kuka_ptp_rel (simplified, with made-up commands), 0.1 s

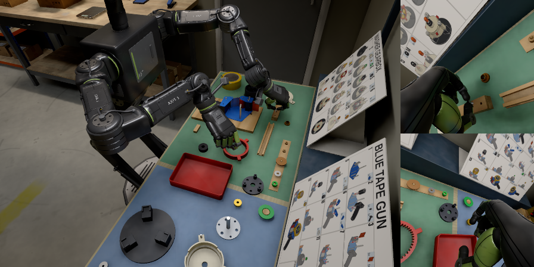R joints 93 46 -91 114 55 -92 92, 508 -204 151, -1 0 -100, 91 -42 0, 27, tips 16 18 107, 16 76 108, 6 43 74, -10 40 66, -21 39 59. L joints 97 17 -119 75 61 -70 80, 619 151 52, -6 27 -96, -97 -25 0, 0, tips 17 -34 107, 19 -53 108, 6 -45 65, -10 -42 57, -22 -41 52. Torso joints 437. Base. Camera 712 -769 799, -33 63 -70, 92 40 -7

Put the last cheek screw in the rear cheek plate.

R: GRIP(26.5)
L: PTP_REL {A1 1.33, A2 0.48, A3 0.81, A4 0.98, A5 0.80, A6 -1.20, A7 -0.72}
